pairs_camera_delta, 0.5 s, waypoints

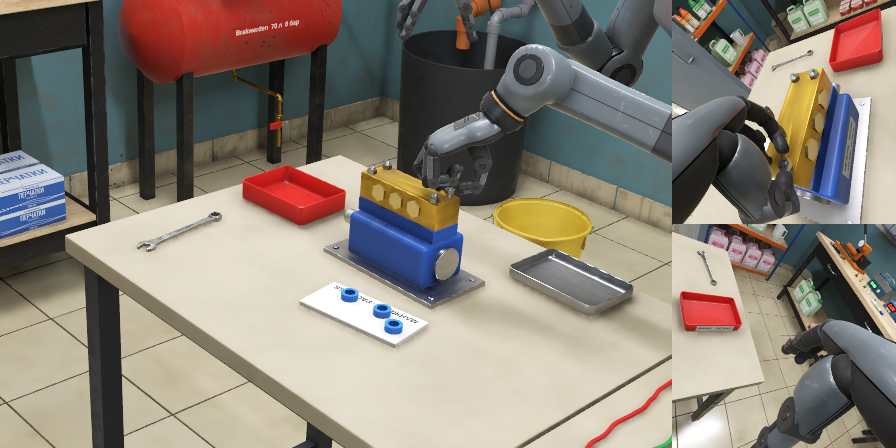R 179 -335 1960, -5 90 43, -100 -6 0, 96, tips 17 -13 122, 29 106 123, 6 107 125, -18 107 121. L 163 -44 1619, -5 90 42, 99 8 -6, 8, tips 17 -29 107, 25 -64 109, 6 -44 74, -13 -40 66. Base. Camera 787, 5 -90 -43

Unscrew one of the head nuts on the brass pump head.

R: position x=+0 y=+0 z=+0 | L: position x=-2 y=-1 z=+3 rotation rx=-2.3 ry=+52.4 rz=+24.8 grip=-6 thumb thumb_x=+0 thumb_y=-4 thumb_z=+1 index index_x=-1 index_y=+5 index_z=+0 ring ring_x=+0 ring_y=+0 ring_z=+0 | base forward=+0 left=+0 turn_left=+0.0
